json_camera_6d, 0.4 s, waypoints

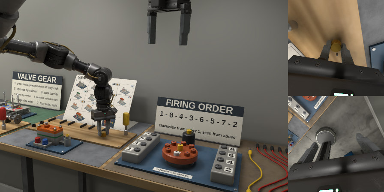R 59 -147 665, -3 98 22, 61 19 -77, 110. L -203 184 1273, -3 98 22, -85 9 -52, 29. Camera 484, 3 -98 -22
{"right": {"position": [0.059, -0.147, 0.665], "rotation": [0.790, -0.108, 0.604, 0.612, 0.191, -0.767], "gripper": 0.110}, "left": {"position": [-0.203, 0.184, 1.273], "rotation": [0.525, 0.203, -0.826, -0.850, 0.089, -0.519], "gripper": 0.029}}

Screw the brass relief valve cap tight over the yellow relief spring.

{"right": {"position": [0.058, -0.147, 0.665], "rotation": [0.790, -0.108, 0.603, 0.612, 0.191, -0.768], "gripper": 0.110}, "left": {"position": [-0.273, 0.143, 1.205], "rotation": [0.857, 0.138, -0.496, -0.514, 0.172, -0.840], "gripper": 0.000}}
